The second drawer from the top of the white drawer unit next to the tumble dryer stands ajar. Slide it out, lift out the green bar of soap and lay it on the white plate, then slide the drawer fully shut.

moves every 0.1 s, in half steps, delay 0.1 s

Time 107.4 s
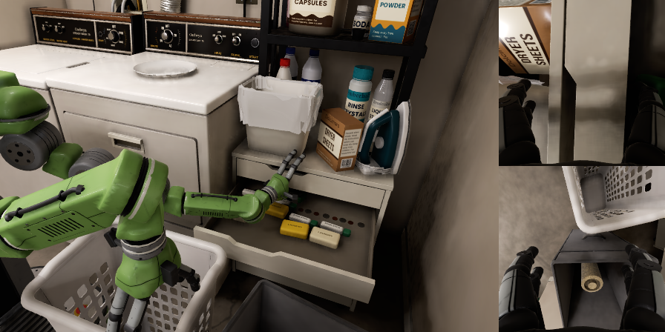C530 R465619331500600500553500585126t518426647i518574647m482574647r482426647e393583341 L547648491568490573506599508126t518583641i518417641m482417642r482583642e429638444

L487496510
L488498508501498498500
L490498505501498498500
L493496502
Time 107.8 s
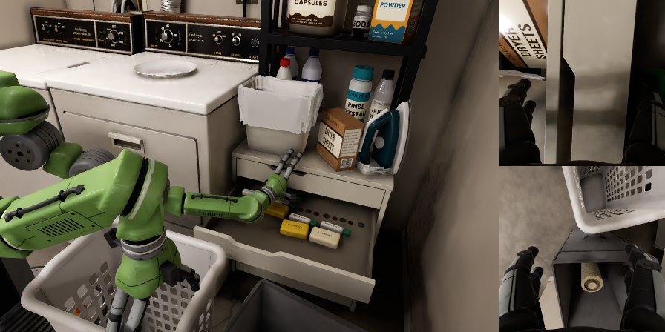C530 R465620331500600500553500585126t518426647i518574647m482574647r482426647e393583341 L546648493565487575508599510126t518582641i518417642m482417642r482583642e429638445

hold
hold
L494496500t500504497i500496497m500496497r500504497
L494498500t500503498i500497498m500497498r500503498
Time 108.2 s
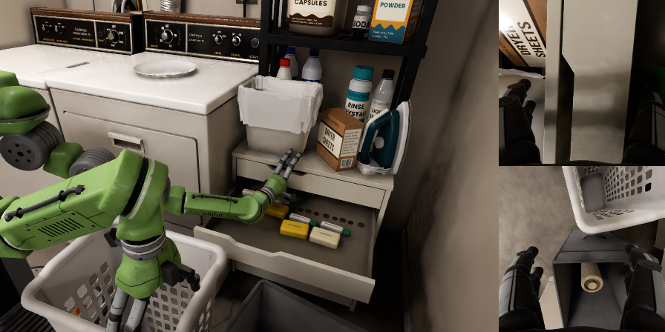C530 R465620331500600500553500585126t518426647i518574647m482574647r482426647e393583341 L545648493565486575508599511126t518583641i518417642m482417642r482583642e430637445

L496500502t500508494i500492494m500492494r500508494
L496502502497500500500t500508495i500493495m500493495r500507495
L496506502497498500500t500509494e513464500
Lt500508494r500505496e518450500
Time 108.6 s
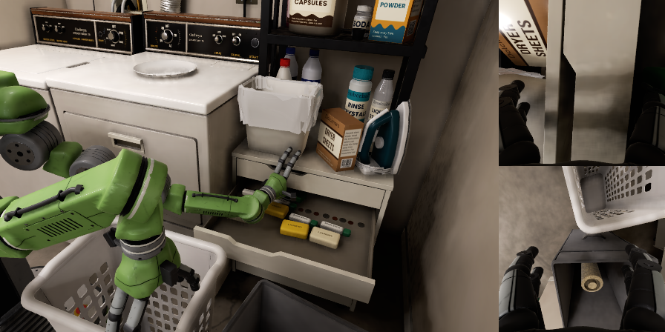C530 R465619331500600500552500585126t518426647i518574647m482574647r482426647e393583341 L545648494564487575509599510126t518587638i518410636m482410636r482588638e430636445

L493512499499500502500t500508494r500506496e511476499
L493514499497500503500t500508494r500506496e494518498
R499500502 L494516498496498505500t501509494r500506496e488524498
L494514495494496508500t501510493r500507496e492516494
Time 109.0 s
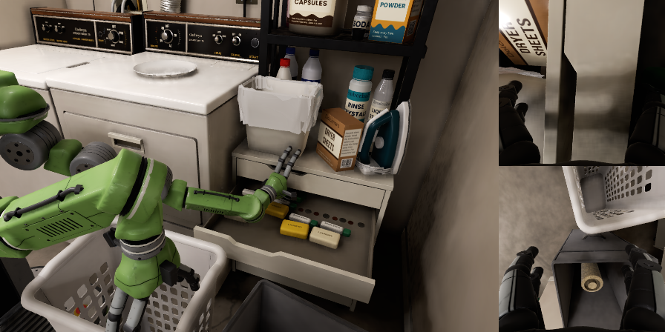C530 R465619331500600500553500585126t518426647i518574647m482574647r482426647e393583341 L546648494564487576509599509126t518588637i518408635m482409635r482588637e432631445

L490514487487494512500r500508495e490524487
L488512480480492517500t500510492e490522481
L488512474475490521500t500511492r500509494e497504479
L488514471473490522500t500512492r500510493
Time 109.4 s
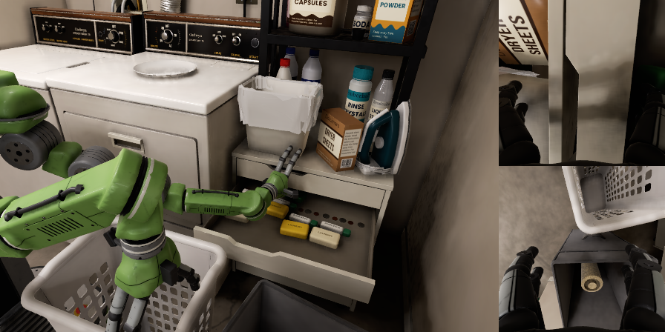C530 R465619331500600500552500585126t518426647i518574647m482574647r482426647e393583341 L545648492560499580501600500126t519588636i518408635m482408635r482588637e430635443

L488516474475490521500t500512492r500511493e510474482
L488516480479492516500r500511493
L490506487485494511500t500507495r500501499
L489506491491496508500t500499500i500505502m500505502r500495503
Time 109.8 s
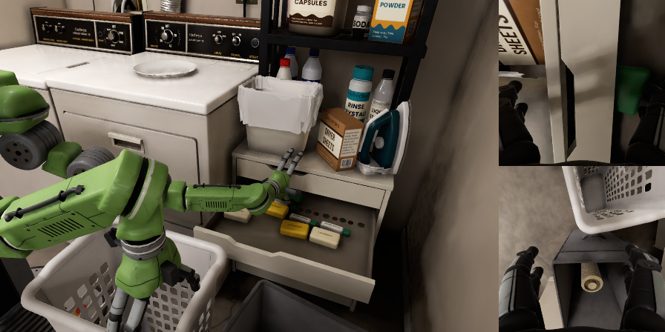C530 R465620331500600500553500585126t518426647i518574647m482574647r482426647e393583341 L543649488554519582490598484126t519594633i518408635m482408635r482596633e432631440

Lt500493504i500513506m500512506r500487507
Lt500488507i500520509m500520509r500480510
Lt500488507i500520509m500520509r500479510
Lt500505498i500489495m500489495r500508496
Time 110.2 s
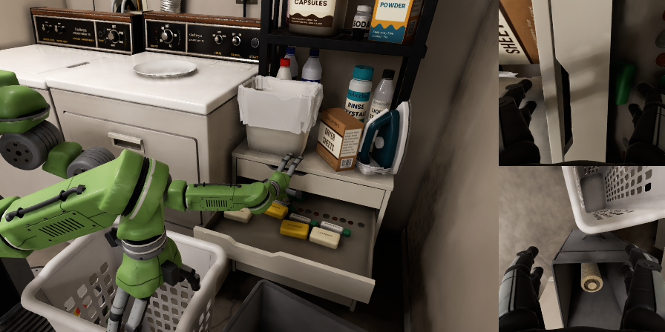C530 R465620331500600500553500585126t518426647i518574647m482574647r482426647e393583341 L542651487553523582487597481126t519584638i518423642m482423642r482580641e432631439

L496494499
Li500483491m500483491
hold
hold
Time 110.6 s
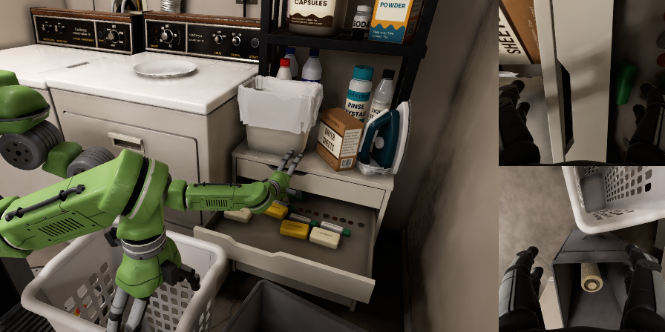C530 R465619331500600500552500585126t518426647i518574647m482574647r482426647e393583341 L542651487553523582487597481126t519590636i518410636m482410636r482591636e432630439

hold
Li500500501m500500501r500499500
L496496499i500500501
L494492500500500497500t500499501i500502502m500502502r500498502
L496488502502500494500t500497502i500504502m500505502r500496503
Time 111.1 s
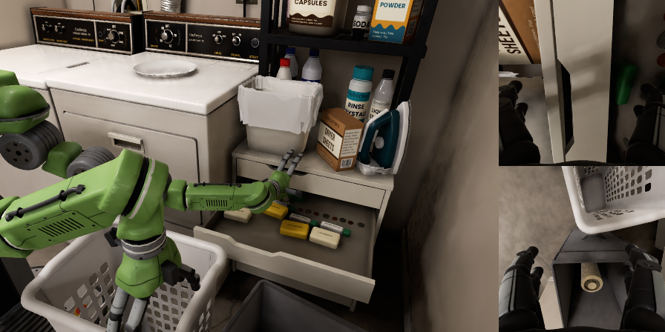C530 R465620331500600500552500585126t518426647i518574647m482574647r482426647e393583341 L542650487553523582487597481126t519591636i518409636m482408636r482590636e432630439

L496484502505502491500t500491505i500512506m500513506r500487507
L496482505508502488500t500485507i500521509m500522509r500478509
L496484507509502486500t500499500i500502501m500501501r500497501
L499486510510502485500t500506497i500492496m500491496r500509495
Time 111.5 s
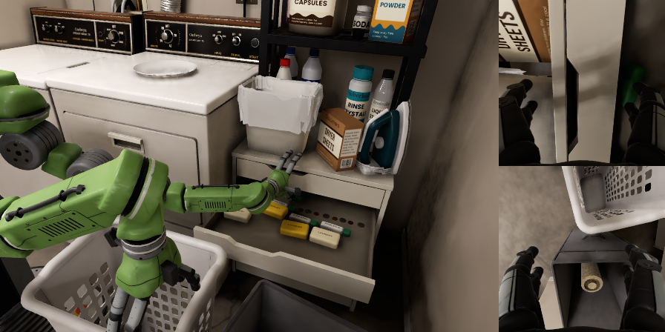C530 R465620331500600500553500585126t518426647i518574647m482574647r482426647e393583341 L542648488555516582494599485126t519579642i518423643m482424643r482575643e431634440

L499488510510502485500i500488495r500513494
L499492510511504483500m500494497
L498496512510504482500m500498499r500503499
L498500512511504483500
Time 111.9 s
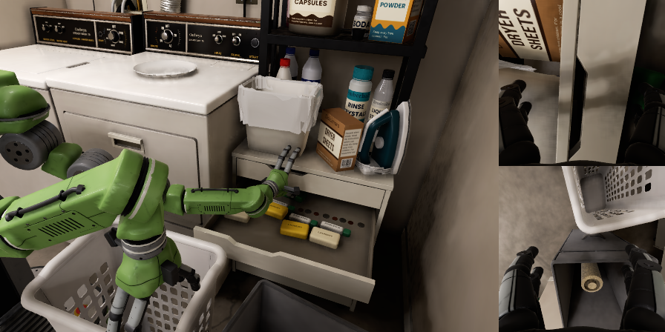C530 R465620331500600500553500585126t518426647i518574647m482574647r482426647e393583341 L543646490558504582505600492126t519588638i518412638m482413638r482587638e430636441

L499498510511506483500
L497500510511506483500
L495500512509506484500
L497500510506506487500
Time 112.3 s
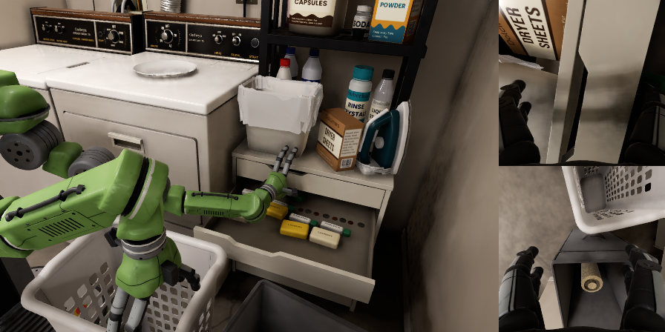C530 R465620331500600500553500585126t518426647i518574647m482574647r482426647e393583341 L544646493560490579517599499126t519588638i518412638m482412638r482588638e430636443

L495498509505506488500
L495498506502504491500
L495498503t500502499i500499499m500498499r500502499e514470502
L495496503498500496500e514466502
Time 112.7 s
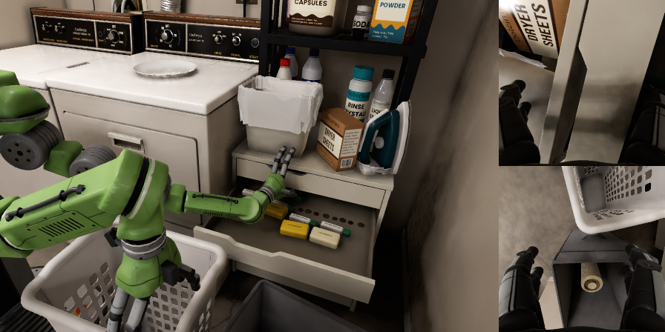C530 R465620331500600500553500585126t518426647i518574647m482574647r482426647e393583341 L544647494562484577524597501126t519588638i518412638m482412638r482588638e430635444

L492498504498500496500t500503498i500497498m500497498r500503498e510476501
L488498505497498495500t500505496i500495496m500495496r500505496e507484501
L486496507494498492500t500501499i500498498m500498498r500502498e507488501
L486500507491498489500t500505495i500493496m500493496r500509494e500498500
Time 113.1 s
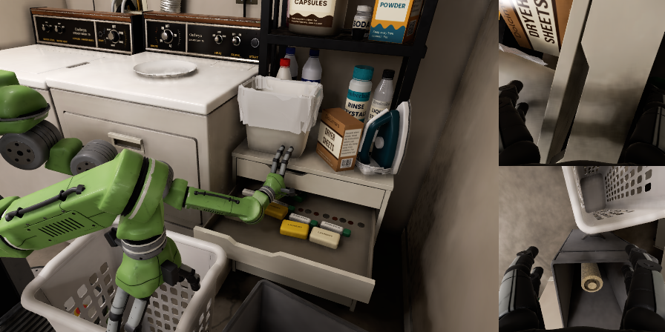C530 R465619331500600500553500585126t518426647i518574647m482574647r482426647e393583341 L543647495561483578528596499126t519592634i518408635m482408635r482590636e433629445

L486502507491498489500t500501499i500498499m500498499r500506496
L486502507492496491500t500507494i500492495m500493495r500514490
L486504507492496494500t500502498i500498499m500498499r500513492e498504499
L489504504495498496500t500505496i500494496m500494496r500518487
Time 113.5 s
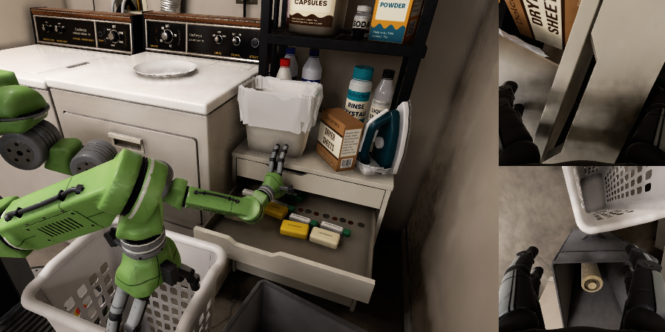C530 R465619331500600500552500585126t518426647i518574647m482574647r482426647e393583341 L542646497558483580535594494126t519597630i518402632m482404632r482591636e433629445

Lr500519485
Lt500503498r500520483
Lr500520481
Lr500521480
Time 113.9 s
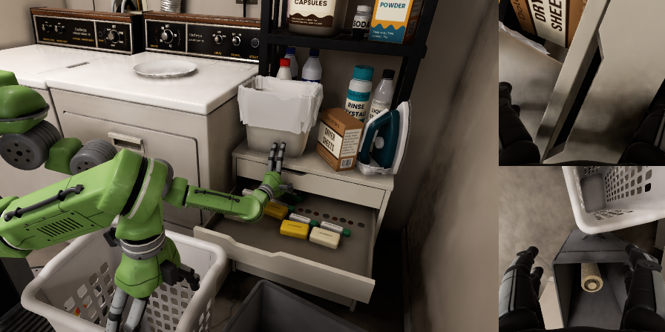C530 R465619331500600500552500585126t518426647i518574647m482574647r482426647e393583341 L541646497557483580537593493126t519600628i518399629m482400630r482594636e433628445

Lr500522478
Lr500523476
L495512496497500503500r500524475e493520496
L494512495496500505500r500524474e490534494
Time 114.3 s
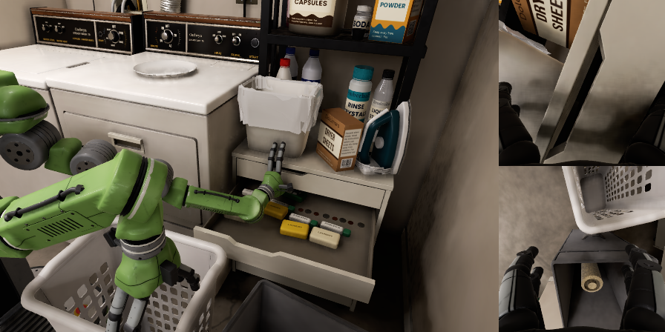C530 R465619331500600500552500585126t518426647i518574647m482574647r482426647e393583341 L541645497557482580537593494126t519601628i518398629m482400630r482595635e433628445

L494514492495498506500r500525472e488528492
L493514489494498508500r500525471
L495516488494498508500r500525470
L495518488492496509500r500525469
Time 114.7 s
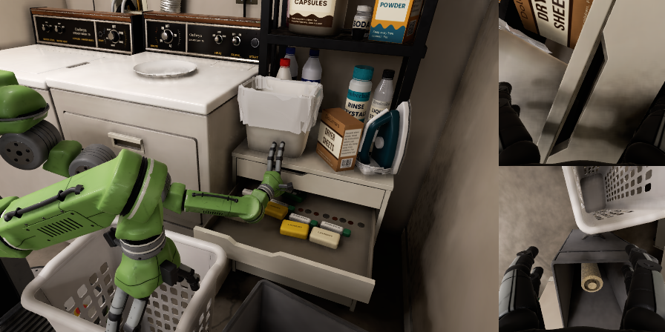C530 R465619331500600501552500585126t518426647i518574647m482574647r482426647e393583341 L540645496556484581537593493126t519601628i518398629m482400630r482597634e431634444

L493518486492496509500r500524471
L493520486492496509500r500522472
L493520486494496510500r500521474
L493520486494496510500r500520475
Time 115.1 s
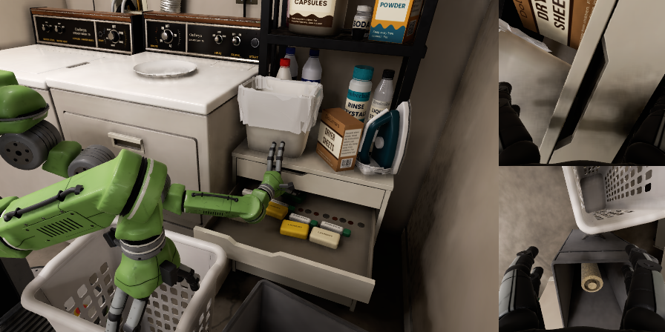C530 R465619331500600501553500585126t518426647i518574647m482574647r482426647e393583341 L539644495553487583536593492126t519601628i518398629m482400630r482599633e431634443

Lr500519476
L495520493r500518477
L497520495495500506500r500517478
L497518495r500516479
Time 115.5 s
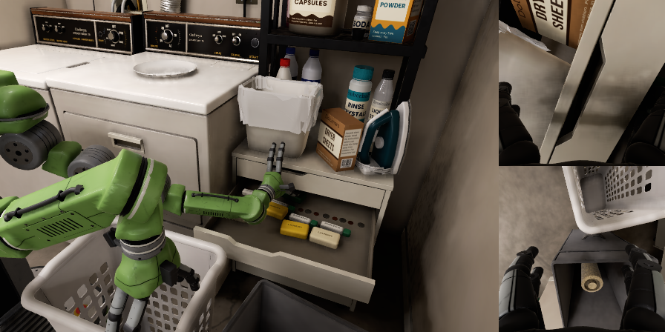C530 R465619331500600501553500585126t518426647i518574647m482574647r482426647e393583341 L539645494552489584534593491126t519601628i518398629m482400630r482597634e431634442

Lr500516479
Lr500516479
Lt500498502i500503502m500503502r500510488
Lt500492507i500510506m500506504r500499497
L497510495499500504500t500489508i500511507r500495500
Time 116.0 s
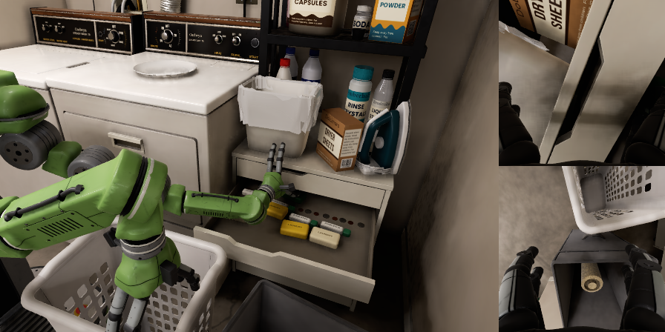C530 R465619331500600500553500585126t518426647i518574647m482574647r482426647e393583341 L539645493552490585534594490126t519600628i518399629m482400630r482595636e431634442

L497502495502502504500t500492506i500506503m500505503r500497499
R496498499 L497492495503502503500i500504503m500505503
L495490496i500502501
L495488496503500500500m500500499r500499501
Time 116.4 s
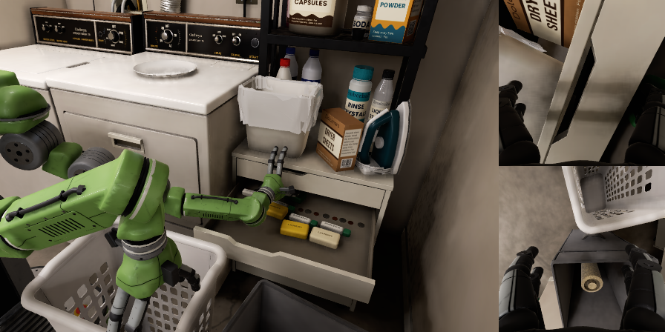C530 R465620331500600500552500585126t518426647i518574647m482574647r482426647e393583341 L539647492553491584532594490126t519590636i518409635m482407634r482589637e430636441

L497494497503502500500t500496502i500508504m500505503r500493504
R497500500 L500496500504504501500t500500501i500500501m500502501r500501500
L502498504506506502500t500501500i500499500
L503498505509506502500i500497498
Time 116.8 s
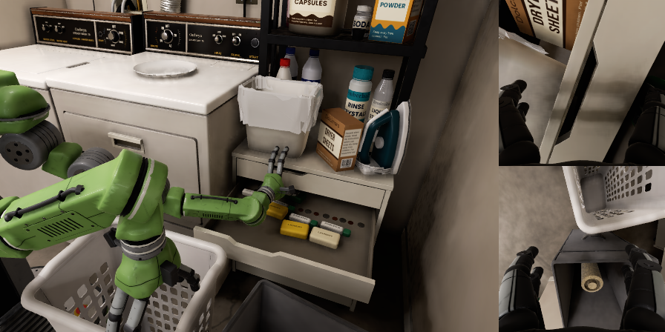C530 R465620331500600500553500585126t518426647i518574647m482574647r482426647e393583341 L540646492554489583531595492126t519588637i518414638m482411636r482586639e430637441

L505498507510508501500
L505496507510508501500
L502498507506506502500
L500496503504504501500t500501498i500498498m500498498r500502498
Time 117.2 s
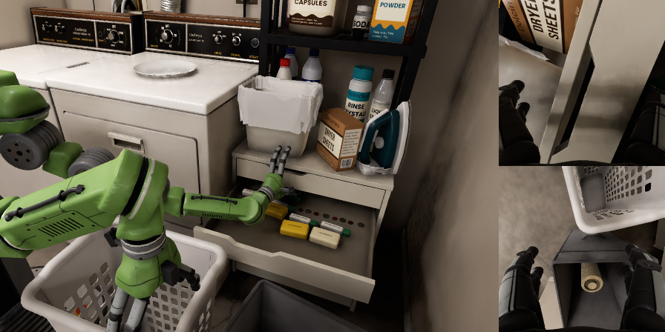C530 R465619331500600500553500585126t518426647i518574647m482574647r482426647e393583341 L542646494559485580530595497126t519590637i518411637m482411636r482590637e429637443

L496498502501502498500t500507493i500492495m500492495r500508494
L493500502498500496500t500510491i500488493m500488493r500512492
L492502504494498495500t500509493m500490494
L490506505492498494500r500511493
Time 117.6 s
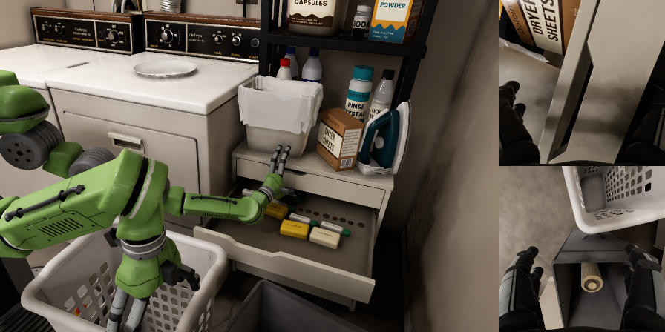C530 R465619331500600500553500585126t518426647i518574647m482574647r482426647e393583341 L542646494560483578530595497126t519596631i518404632m482404632r482593635e429637444

L489512507491498492500r500511491
L488514508491498492500r500513489
L489514507492498494500r500515487e510478501
L490514505494498498500r500518485e514472499
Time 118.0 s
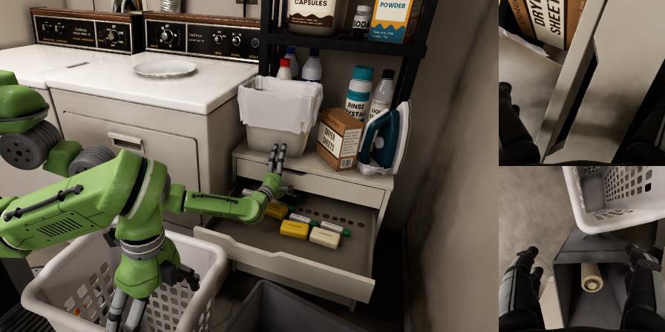C530 R465619331500600501553500585126t518426647i518574647m482574647r482426647e393583341 L541646495558484580536593493126t519601627i518398629m482399630r482592636e431635444

L492512504497498500500r500520483
Lr500521481
L492514501r500522479
L493516499497498503500r500523477e495514496
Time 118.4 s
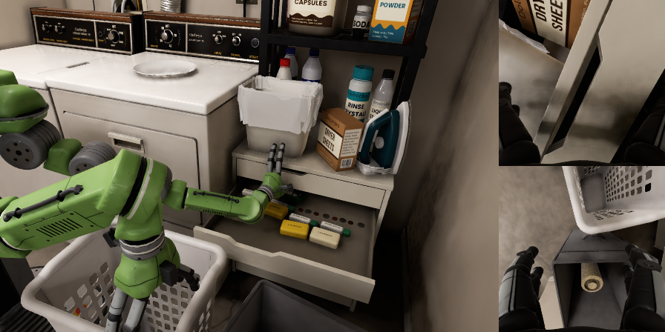C530 R465619331500600501552500585126t518426647i518574647m482574647r482426647e393583341 L541646496557484581538592491126t519601627i518398629m482399630r482593637e432630444

L491516495496498505500r500524475e495522493
L491518492495496506500r500525473e491516495
L491516489494496508500r500526471e495512490
L492518488492496509500r500527469
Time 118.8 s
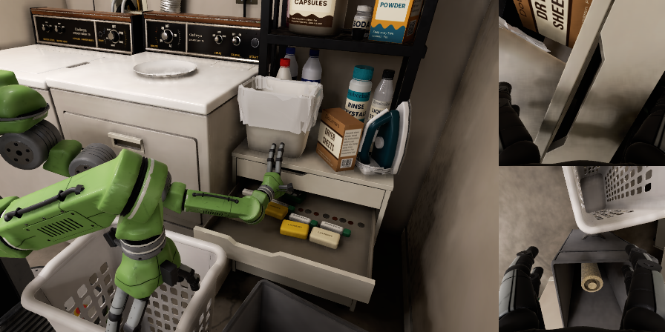C530 R465619331500600500552500585126t518426647i518574647m482574647r482426647e393583341 L540646496555485582539592491126t519601627i518398629m482399630r482594636e431633444

L493518486492496509500r500527468
L493520486492496509500r500525470
L492520488r500524472
L491522489494498508500r500522473
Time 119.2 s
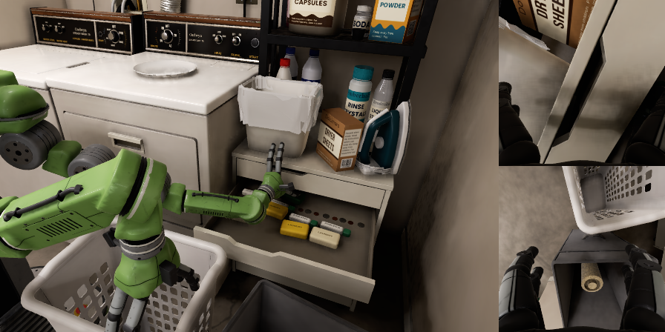C530 R465619331500600501553500585126t518426647i518574647m482574647r482426647e393583341 L539645494553489584537592489126t519601627i518398629m482399630r482596635e431633442

L492522491494498508500r500521474
L494522492495498509500r500520475
L495520496496498507500r500519476
Lr500518477
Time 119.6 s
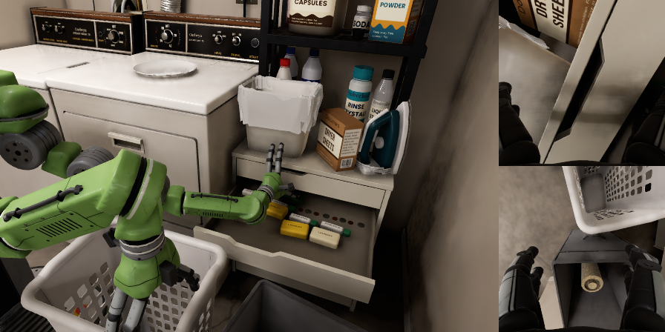C530 R465619331500600501553500585126t518426647i518574647m482574647r482426647e393583341 L538645493552491585536592488126t519601627i518398629m482399630r482595636e430635441

Lr500517478
Lr500517478
L495520496r500518477
L494522498r500518477
L494524498r500518477
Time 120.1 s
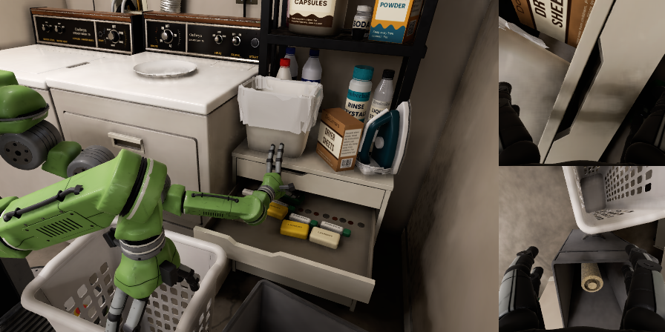C530 R465619331500600501553500585126t518426647i518574647m482574647r482426647e393583341 L538646492551491585536593488126t519601627i518398629m482399630r482594637e431634441

Lr500519477
L496522499496498507500r500519476
L496522499495498509500r500520476
L493520496494496510500r500520476
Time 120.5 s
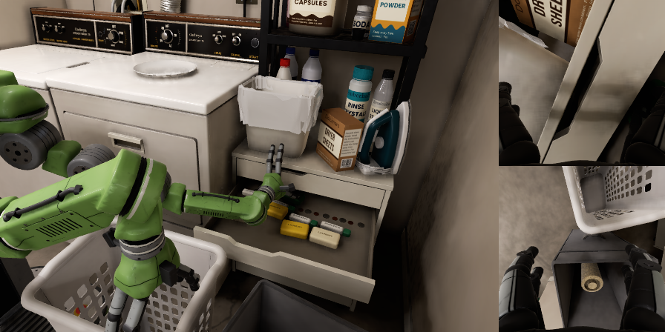C530 R465619331500600501552500585126t518426647i518574647m482574647r482426647e393583341 L538646492551492586536593487126t519601627i518398629m482399630r482592638e432632441

L490520497494496510500r500520476
L490520497491496511500r500520475
L491520495492496509500r500520475
L491520495494496510500r500520475
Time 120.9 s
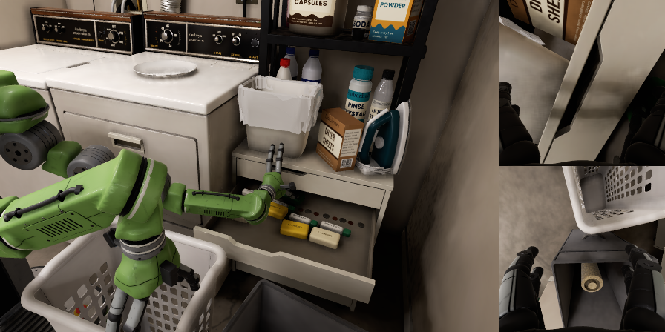C530 R465619331500600501552500585126t518426647i518574647m482574647r482426647e393583341 L538646492549497587534593484126t519601627i518398629m482399630r482592638e432632440

Lr500520475
Lr500520475
L493522499496500507500r500520475
Lr500520475
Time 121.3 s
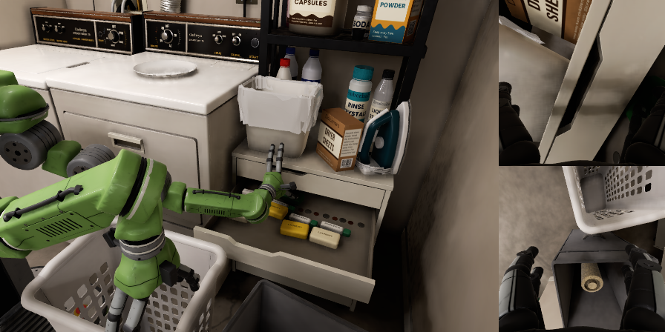C530 R465619331500600501553500585126t518426647i518574647m482574647r482426647e393583341 L537646492548499588532593484126t519601627i518398629m482399630r482592638e432630440

Lr500520475
Lr500520475
L494520498t500497502i500503502m500503502r500513485
L496518499t500495504i500506504m500506504r500507492
L497514497499500507500r500506493
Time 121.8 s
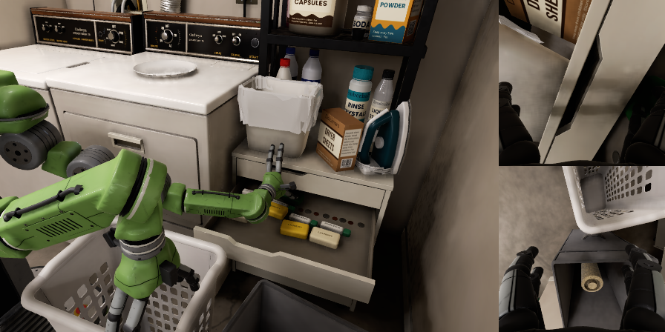C530 R465619331500600501553500585126t518426647i518574647m482574647r482426647e393583341 L537646492548499588532593483126t519599628i518400630m482401631r482590639e432632440

L497506500502502507500t500495504i500505503m500506503r500502496
L497496500503502505500t500495504i500505502m500505502
L497492500503502505500t500495504i500505502m500504502
L498488499503502505500t500495503i500508505m500508505r500493503
